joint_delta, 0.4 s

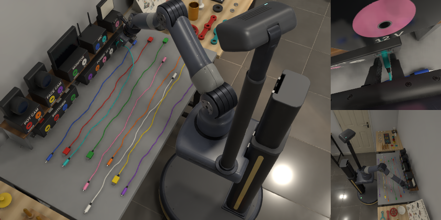R joints 26 60 65 26 30 -46, 676 -242 39, 50 1 -87, 0 -100 -1, 21. Torso joints 488. Base. Camera -123 783 1320, 26 -50 -83, -88 -47 0

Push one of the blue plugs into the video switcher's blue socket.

R500453546502504495500 B500500500
